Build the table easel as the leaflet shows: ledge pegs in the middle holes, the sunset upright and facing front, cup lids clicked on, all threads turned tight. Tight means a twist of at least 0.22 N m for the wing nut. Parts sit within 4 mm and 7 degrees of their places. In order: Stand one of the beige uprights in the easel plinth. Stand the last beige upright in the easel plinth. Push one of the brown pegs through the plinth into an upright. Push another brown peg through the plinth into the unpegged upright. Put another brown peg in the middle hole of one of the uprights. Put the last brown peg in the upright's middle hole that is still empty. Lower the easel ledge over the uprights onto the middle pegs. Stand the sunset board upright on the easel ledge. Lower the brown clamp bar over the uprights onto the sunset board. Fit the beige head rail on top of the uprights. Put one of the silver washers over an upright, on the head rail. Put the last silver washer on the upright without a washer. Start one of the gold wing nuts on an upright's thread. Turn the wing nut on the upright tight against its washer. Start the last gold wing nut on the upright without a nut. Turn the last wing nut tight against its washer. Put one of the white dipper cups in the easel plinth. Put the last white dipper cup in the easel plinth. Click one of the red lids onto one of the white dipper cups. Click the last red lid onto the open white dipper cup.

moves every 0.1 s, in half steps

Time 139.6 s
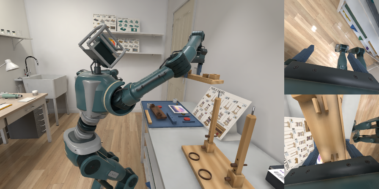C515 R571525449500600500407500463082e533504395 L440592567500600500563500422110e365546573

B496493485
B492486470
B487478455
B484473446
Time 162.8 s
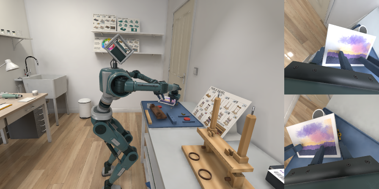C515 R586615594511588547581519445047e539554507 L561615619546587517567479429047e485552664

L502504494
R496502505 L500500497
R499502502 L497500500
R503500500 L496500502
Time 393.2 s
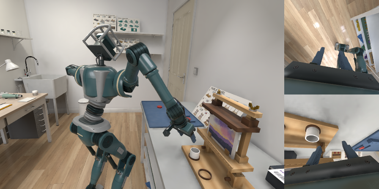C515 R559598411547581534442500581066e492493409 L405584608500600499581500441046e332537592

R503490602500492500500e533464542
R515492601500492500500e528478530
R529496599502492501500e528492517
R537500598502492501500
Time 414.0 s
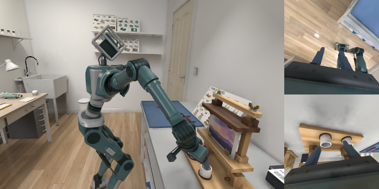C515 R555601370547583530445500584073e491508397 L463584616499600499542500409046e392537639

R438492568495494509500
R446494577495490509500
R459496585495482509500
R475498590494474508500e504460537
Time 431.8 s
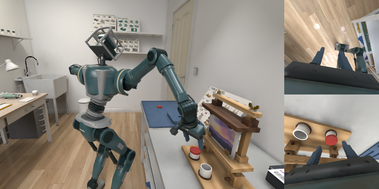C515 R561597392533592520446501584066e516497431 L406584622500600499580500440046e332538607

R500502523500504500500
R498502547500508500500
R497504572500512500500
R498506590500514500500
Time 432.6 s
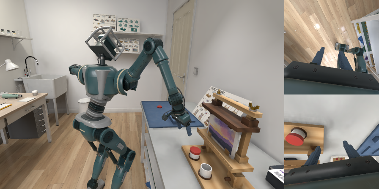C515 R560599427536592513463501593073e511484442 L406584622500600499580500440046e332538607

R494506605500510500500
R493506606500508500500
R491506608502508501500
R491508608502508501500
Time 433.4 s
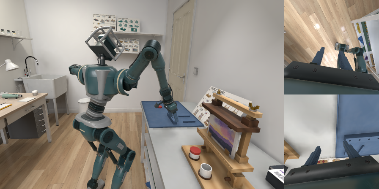C515 R557602471537592509474501597073e508489433 L406584622500600499580500440046e332538607

R493506606500506500500
R491508605500506500500
R491508605500508500500e587578513
R493508606500508500500
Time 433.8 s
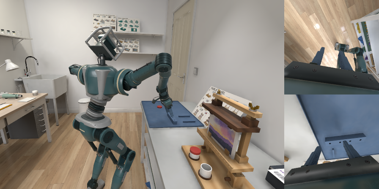C515 R555603497538592506480501598073e525504433 L406584622500600499580500440046e332538607

R492506603500508500500
R493504586
R497504569501504498500
R497504562501506498500
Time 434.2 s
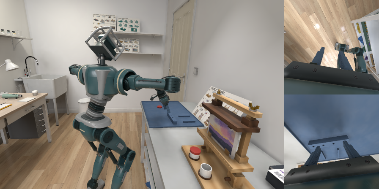C515 R553604515538592505485501599073e540534438 L406584622500600499580499440046e332538607

R498506564502506501500e517682549
R493506576500506500500e514662582
R491506589500506500500
R492506601e511588621
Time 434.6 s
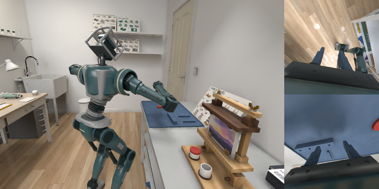C515 R552605532537593504489500599073e544568455 L406584622500600499580500440046e332538607

R491508605500502500500e515542619
R490506609e519508615
R491506608e512496611
R493506606e505492603
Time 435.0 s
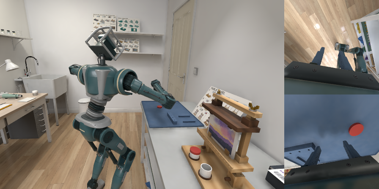C515 R551606553538593503490501600073e547573480 L406584622500600499580500440046e332538607

R492506603e495496600
R493506596e485502593
R494506582
R496506553
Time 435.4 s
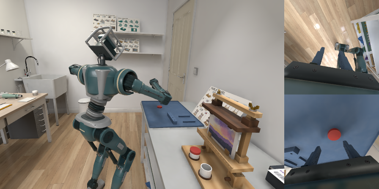C515 R549608575538592503490501600073e544573500 L406584622500600499580500440046e332537607

R498504529
hold
hold
hold
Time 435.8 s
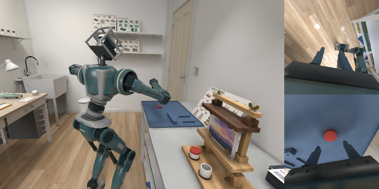C515 R549608577538592503490501599073e543573504 L406584622500600499580500440046e332538607

hold
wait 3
R502506501500502500500
R502512501
R500524500
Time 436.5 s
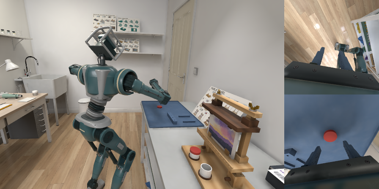C515 R549609577538592503491501600073e543574504 L406584622500600499580499440046e332538607

R500534500
R500538500503500500500
R500538500
R500530500
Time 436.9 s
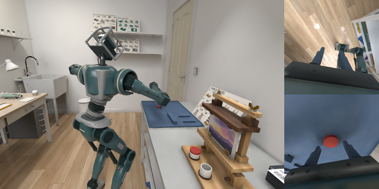C515 R549617577538592504491500600073e542577502 L406584622500600499580499440046e332538607

R500520500
R500512500
R500506500
hold
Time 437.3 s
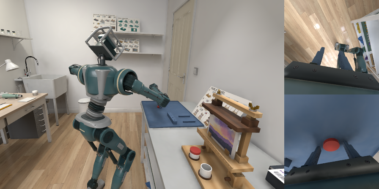C515 R549620577538592504491499600073e541578501 L406584622500600499580500440046e332538607

R500500500500502500460
R500500500500502500460
R500500500500500500460
R500500500500500500460
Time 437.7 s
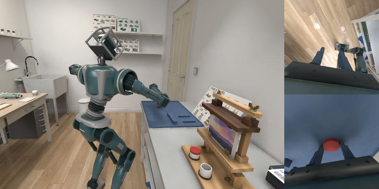C515 R549620577538592504492499600050e541578502 L406584622500600499580499440046e332538607

R500500500500500500460
R500500500500500500490
R500500500500500500490
R500500500500500500490
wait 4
R500496500
R500488500
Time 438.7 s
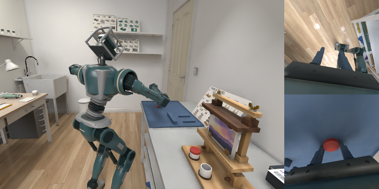C515 R549620577538592504492499600050e541578502 L406584622500600499580500440046e332538607

R500474500
R501464496
R502460481e513480490
R503464461497504500500
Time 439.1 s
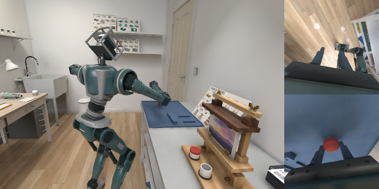C515 R549612574538592504492500600050e543576501 L406584622500600499580499440046e332537607

R506474431497508500500
R508484407500512500500
R510490393500514500500e526470403
R508492389499514502500e522458398
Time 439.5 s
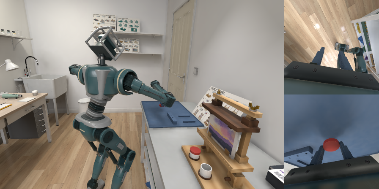C515 R551609557539592501499499600050e547572485 L406584621500600499580499440046e332538607

R508492387499514502500e512460392
R506494385499512502500
R508494387499510502500
R508492387500508500500
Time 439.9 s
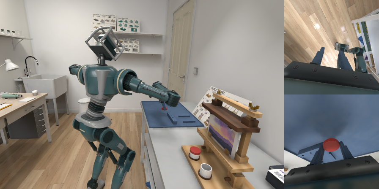C515 R552607533538593497508500600050e548562461 L406584622500600499580499440046e332538607

R507492388500506500500
R507492388
R507492388499504502500
R507492388
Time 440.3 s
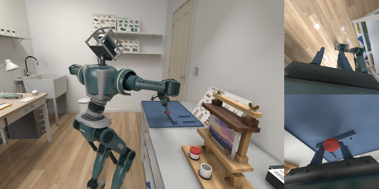C515 R554605505537593496512500599050e540538437 L406584622500600499580499440046e332538607

R507492388500504500500e419370431
R508490387500504500500
R508490387500504500500
R507492388500504500500
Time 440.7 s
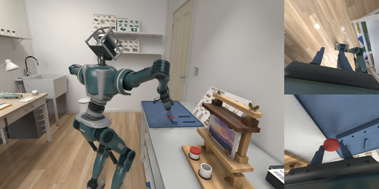C515 R555604480537593495514500599050e521512425 L406584622500600499580499440046e332537607

R508492389500504500500
R508492389499504502500
R507492388499504502500
R508492387498504499500
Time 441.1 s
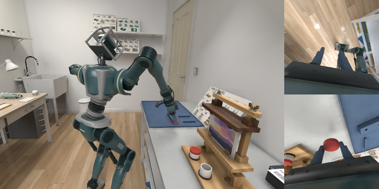C515 R557602456536593494517500599050e502498422 L406584622500600499580499440046e332537607

R508490387498504499500
R507492388500504500500
R507492391500504500500
R508492389
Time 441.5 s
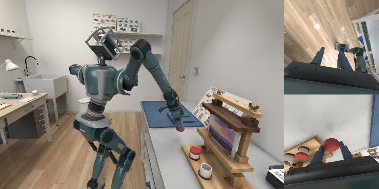C515 R558600432537593493520500598050e495490426 L406584622500600499580499440046e332537607

R509490392497504500500e497490510
R508492397e491504495
R506492395500502500500e483518479
R506492390500502500500e475530467
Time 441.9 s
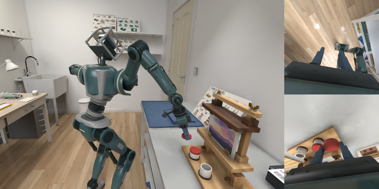C515 R560599408536593492523500597050e492491424 L406584622500600499580499440046e332538607

R507492388500504500500e471542459
R507492391e469552455
R507492391500504500500
R507494391499506502500
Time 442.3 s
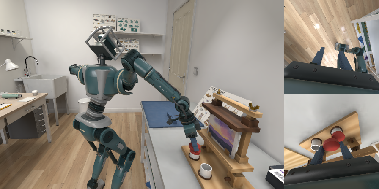C515 R562597384536593491526499597050e485502415 L406584622500600499580499440046e332537607

R511500402497510500500
R514508417497516500500
R518518438498522499500
R519524459498526499500
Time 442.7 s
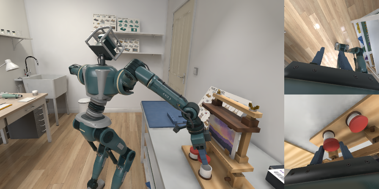C515 R565600368534593486538500593050e489512410 L406584621500600499580499440046e332537607

R516518477498522499500
R510510487500514500500
hold
R501502498500502500500
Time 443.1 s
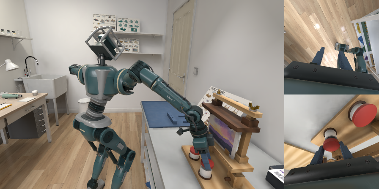C515 R567602365533593483546500589050e493514411 L406584622500600499580499440046e332537607

hold
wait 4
R499502502500500497500
R497502500501500493500
R497506500500500484500
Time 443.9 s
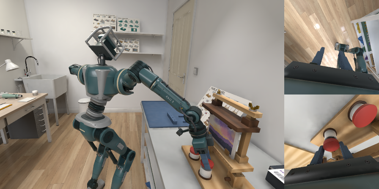C515 R566602366535592483546499589050e492514410 L406584622500600499580500440046e332537607

R497508500500500477500
R496512502499500479500
R496512502500500484500
R500510500
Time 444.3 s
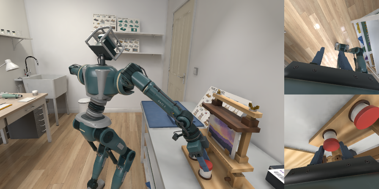C515 R566604366547586482546493589050e485517408 L406584621500600499580499440046e332537607

R501506498500500497500
R503502500
R504502501
R504502501
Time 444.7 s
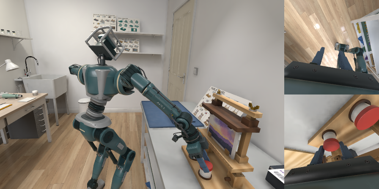C515 R566605366549585482545492589050e485518408 L406584622500600499580499440046e332537607

R504502501
R503502500501500506500
R500504500500500513500
R500506500499500517500e537486511
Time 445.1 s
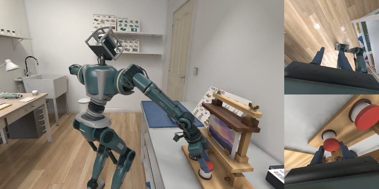C515 R567606366545587482546494589050e487518408 L406584622500600499580499440046e332537607

R498506499500500520500
R498504499499500517500
R500502500499500512500
hold
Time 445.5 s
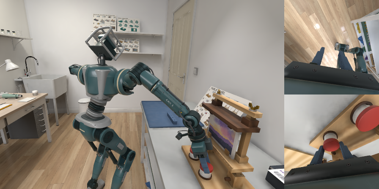C515 R567607366535592482546500589050e495516410 L406584622500600499580500440046e332538607

hold
hold
hold
R500502500
R498504499
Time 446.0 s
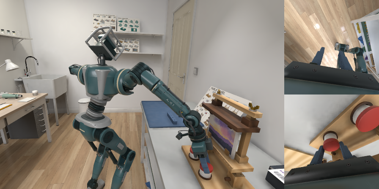C515 R567607366534592481546501589050e495516410 L406584622500600499580499440046e332538607

R498506499
R499506502
hold
hold
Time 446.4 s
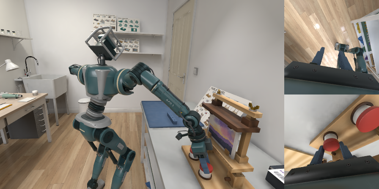C515 R566607366534592481546501589050e495516410 L406584622500600499580499440046e332537607

R500510500
R500514500
R499518502
R499522502
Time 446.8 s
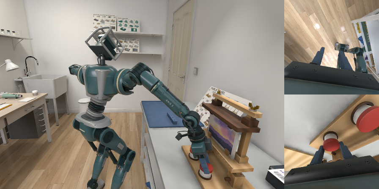C515 R566607366535592481546501589050e495516410 L406584622500600499580499440046e332537607

hold
hold
R499512502
R499506502
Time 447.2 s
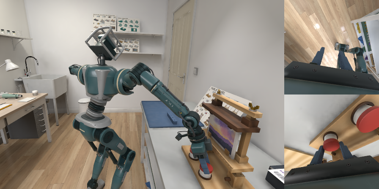C515 R567608366535592481546501589050e495516410 L406584622500600499580499440046e332538607

R499504502
hold
hold
R500502500500500500516
R498500499
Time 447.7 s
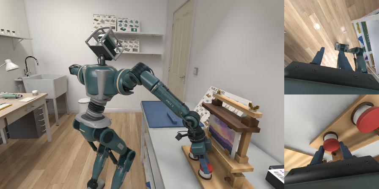C515 R566608366535592481546501589050e494516410 L406584622500600499580499440046e332538607

R497496500
R496490502
R492478504
R487468507
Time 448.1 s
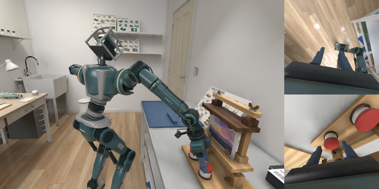C515 R565604366535592481546501589066e493514411 L406584622500600499580500440046e332538607

R485462509
R487464507
R491474505
R495486503
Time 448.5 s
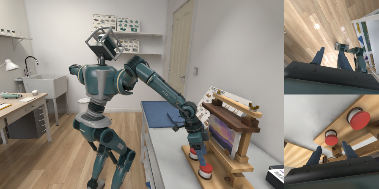C515 R562598368535592481546501589066e489509412 L406584622500600499580500440046e332538607

hold
hold
hold
R499500507
R499500517e507482511
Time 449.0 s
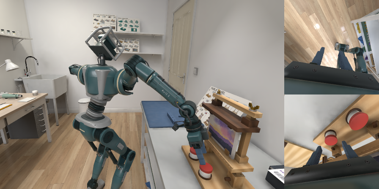C515 R562597368535592481546501589066e489508412 L406584621500600499580500440046e332538607

R498498534e511468519
R497498556500500503500e510462523
R497498572e512456530
R498498580502500501500e518452535
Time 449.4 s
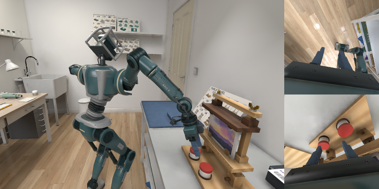C515 R562597379534592481546501589066e491500418 L406584621500600499580500440046e332538607

R499502576503500502500
R502508565
R507520543
R511530521
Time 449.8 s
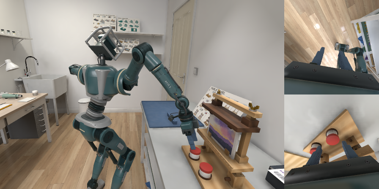C515 R562598393533593482546501589066e497493424 L406584622500600499580500440046e332537607

R511534506
R510532497
R508524496
R508516496
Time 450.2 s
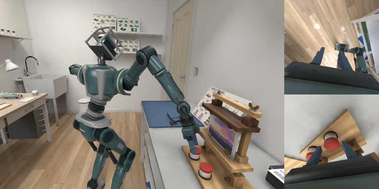C515 R565605393533593482546500589066e502497423 L406584622500600499580499440046e332537607

R504510498
R501506498
hold
hold
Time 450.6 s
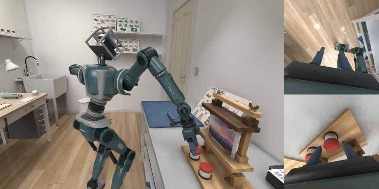C515 R565607393533593482546500589066e503498422 L406584622500600499580499440046e332537607

R500500500500500500460
R500500500500500500460
R500500500500500500460
R500500500500500500460
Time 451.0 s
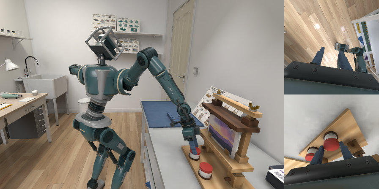C515 R565607393533593482546500589050e503498422 L406584622500600499580499440046e332537607

R500500500500500500490
R500500500500500500490
R500500500500500500490
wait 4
R500498500
hold
R500494500
R500488500
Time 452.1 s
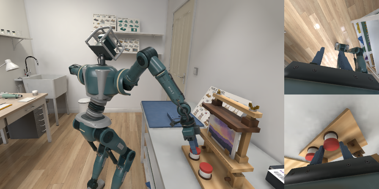C515 R565606393533593482546500589050e503498423 L406584622500600499580500440046e332537607

R500486500
R500488500
R500492500
R500496500
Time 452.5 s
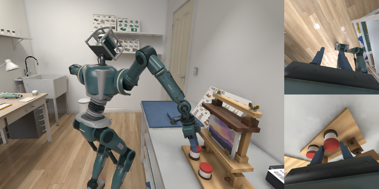C515 R565603393533593482546501589050e501496423 L406584622500600499580500440046e332537607

hold
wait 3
R500504500
R501510498
R501514498
